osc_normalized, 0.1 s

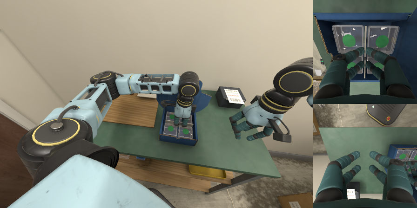R 457 -53 165, 0 0 -100, -51 86 0, 19, tips 19 -18 131, 19 18 131, -19 18 131, -19 -18 131. L 426 162 63, 0 0 -100, 88 48 0, 0, tips 19 8 130, 19 -7 131, -19 -7 131, -19 8 131. Base. Head 39 47. Camera 116 51 520, 53 43 -73, 63 -78 0

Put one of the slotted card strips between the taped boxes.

[0.000, 0.000, 0.000, 0.000, 0.000, 0.000, 0.65, 0.000, 0.000, 0.000, 0.000, 0.000, 0.000, 0.000, 0.000, 0.000, 0.000, 0.000, 0.000, 0.000, 0.000, 0.000, 0.000, 0.000, 0.000, 0.99, 0.000, 0.017, 0.001, 0.000, -0.020, 0.004, 0.000, -0.021, 0.004, 0.000, 0.022, 0.004, 0.000, 0.000, 0.000, 0.000, 0.000]
